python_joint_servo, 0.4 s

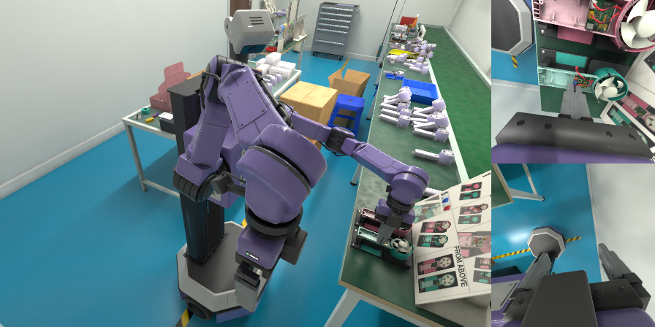R joints 170 -15 -49 94 53 -110 -13, 368 -440 344, 0 0 -100, 0 -100 0, 94. L joints 79 12 113 67 38 116 106, 590 8 65, 2 -19 -98, 100 6 1, 2. Torso joints 579. Base. Camera 433 -645 720, -37 70 -61, 87 50 5
right.servo_j([2.962, -0.253, -0.862, 1.641, 0.919, -1.916, -0.232])
right.gripper.move(0.094)
left.servo_j([1.374, 0.209, 1.967, 1.164, 0.672, 2.032, 1.844])
left.gripper.move(0.002)
torso.move(0.579)
base.move(0.000, 0.000, 0.000)

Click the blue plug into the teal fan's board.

left.servo_j([1.360, 0.212, 1.972, 1.162, 0.675, 2.019, 1.843])
left.gripper.move(0.000)
